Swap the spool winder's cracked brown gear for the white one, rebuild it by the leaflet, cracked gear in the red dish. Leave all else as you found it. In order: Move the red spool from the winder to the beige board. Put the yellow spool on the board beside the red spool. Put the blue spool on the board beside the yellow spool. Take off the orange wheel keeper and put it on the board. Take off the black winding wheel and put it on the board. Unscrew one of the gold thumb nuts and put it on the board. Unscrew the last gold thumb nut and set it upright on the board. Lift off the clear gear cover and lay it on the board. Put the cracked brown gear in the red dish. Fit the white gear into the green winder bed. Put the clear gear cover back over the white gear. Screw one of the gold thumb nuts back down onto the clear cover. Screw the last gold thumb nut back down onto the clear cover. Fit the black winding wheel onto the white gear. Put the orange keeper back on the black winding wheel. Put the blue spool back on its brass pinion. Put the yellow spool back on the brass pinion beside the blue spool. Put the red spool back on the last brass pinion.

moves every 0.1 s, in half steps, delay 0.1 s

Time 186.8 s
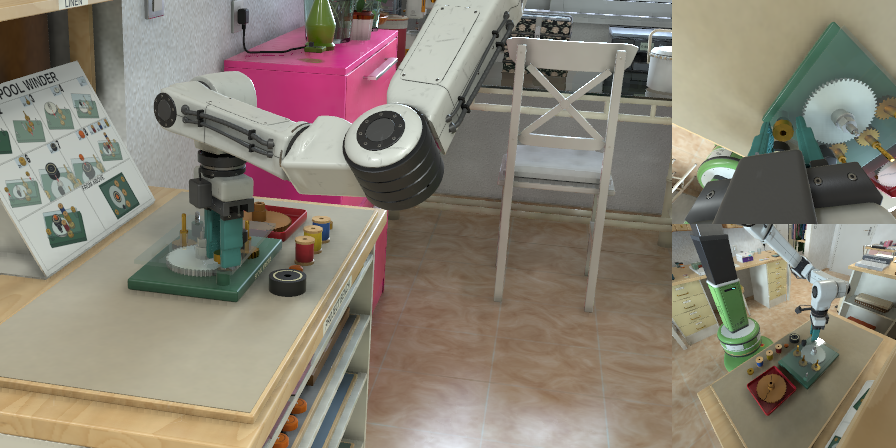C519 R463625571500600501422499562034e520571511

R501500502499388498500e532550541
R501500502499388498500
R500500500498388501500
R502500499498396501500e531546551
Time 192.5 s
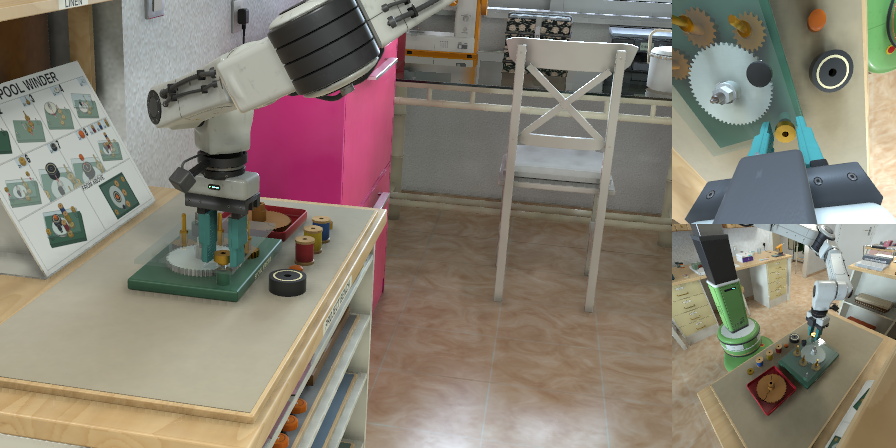C519 R463626571500600500600500496034e499538502

R500500500499388498500
R500500500500388500500
R500498500498388501500
R501500502498388501500e528546506
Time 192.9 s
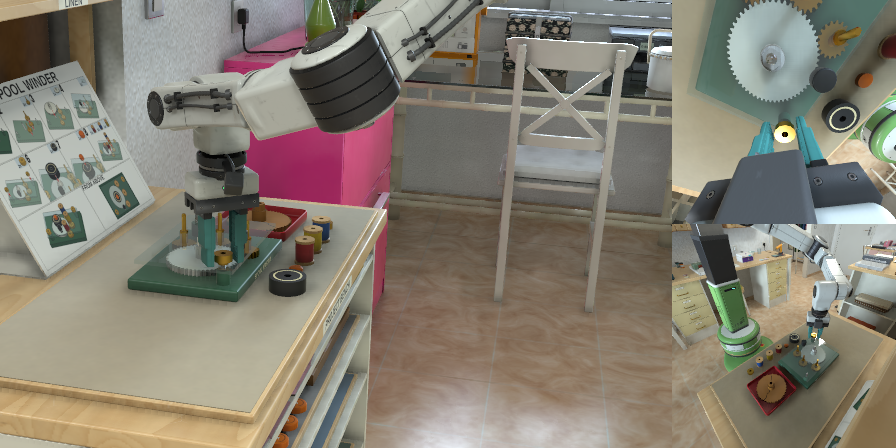C519 R463625571500600500577500564034e506548502

R501500502500388500500
R502500499500388500500
R500500500500388500500e531548515
R500500500499388498500
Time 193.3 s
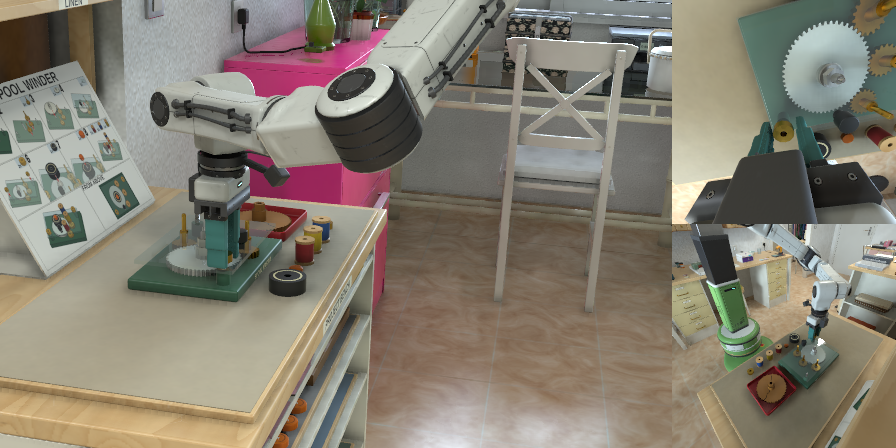C519 R463626571500600500504500600034e512559505

R500500500499388498500
R502500499500386500500
R501500502498386501500e533552529
R500500500498388501500
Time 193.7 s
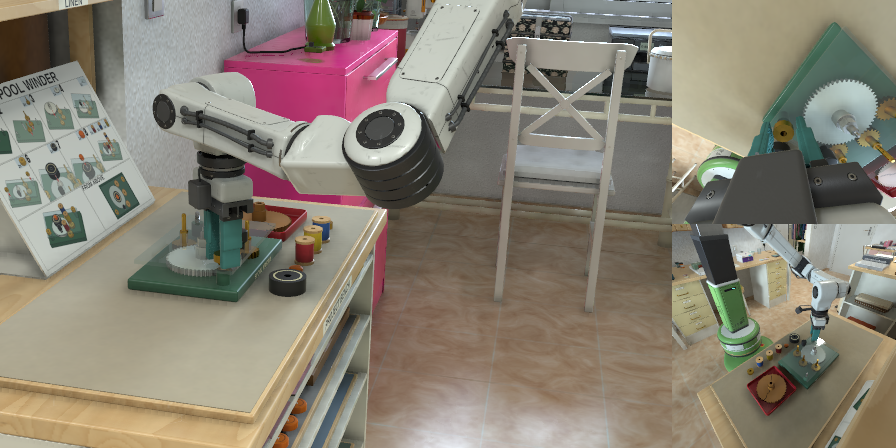C519 R463626571500600500421500562034e520571511

R500500500500388500500
R500498500500388500500e534550545
R501500502499388498500
R500500500499396498500
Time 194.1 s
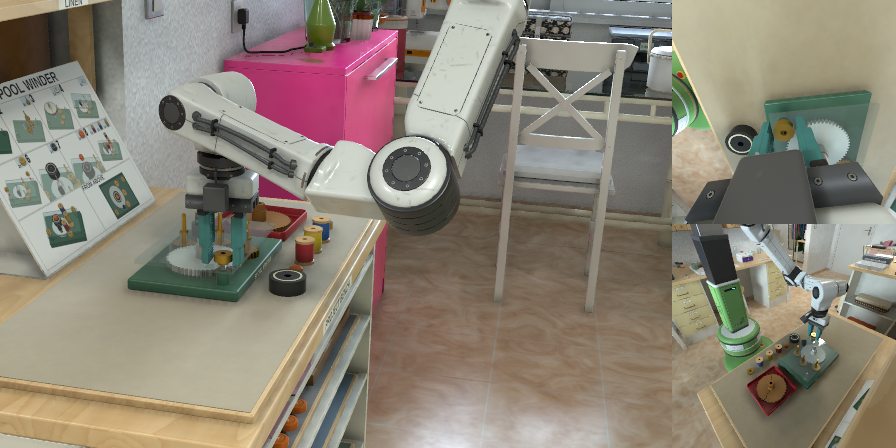C519 R463626571501600500401501484034e527582520

R502500499498434501500
hold
hold
R501500502500500500466
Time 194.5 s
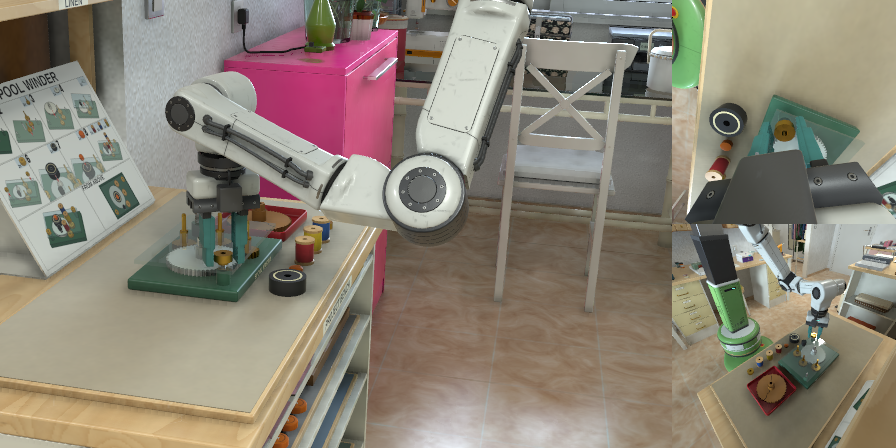C519 R463626571500600500406500465034e530586525

hold
hold
hold
hold
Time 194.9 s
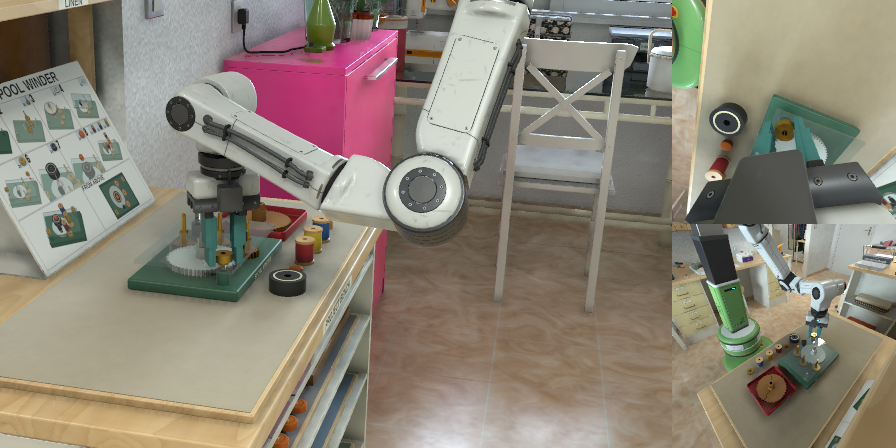C519 R463626571500600500407500464026e530586525

hold
R500498500500508500500e493492490
R500498500500548500500e482476469
R500498500500590500500
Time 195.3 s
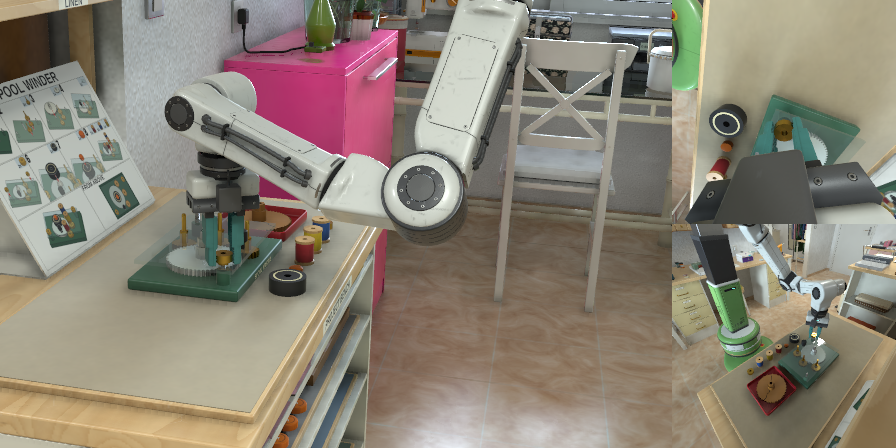C519 R463626571500600500401500487025e529584522

R500498500500608500500e466450448
R500498500500612500500
R500498500500614500500
R498498501500614500500e459442460
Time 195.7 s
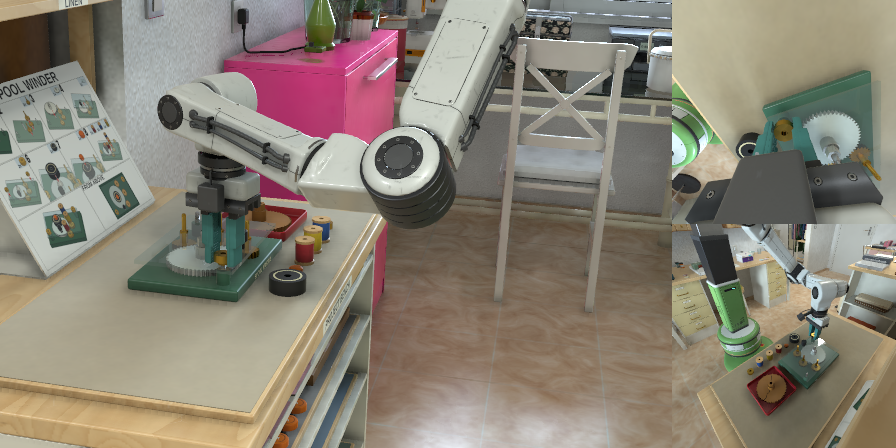C519 R463626571500600500417500556025e522573512

R498498501500614500500
R498498501500614500500
R498498501500614500500e462442475
R498498501500614500500
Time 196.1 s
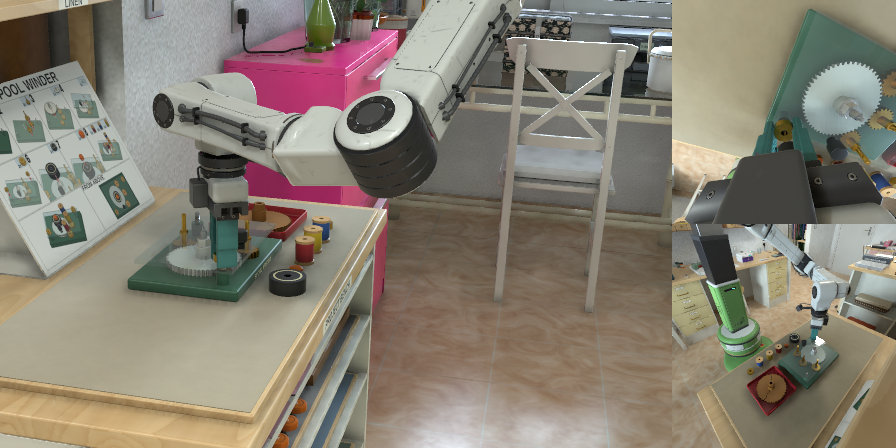C519 R463626571500600500497500600025e514561506

R497498502500614500500
R497498502500614500500e461446487
R498498504500614500500
R498498504500612500500
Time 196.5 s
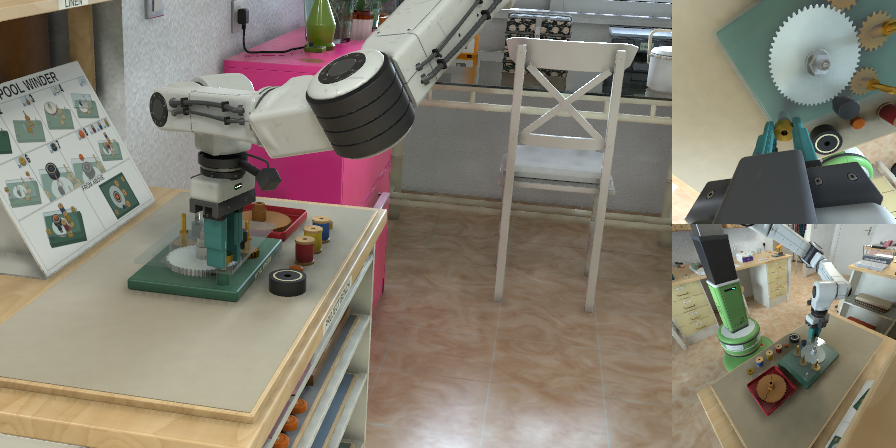C519 R463626571500600500572500569025e506550502

R498498504502612499500e467450497
R498498504502614499500
R498498504502614499500
R499498506502614499500e469454503
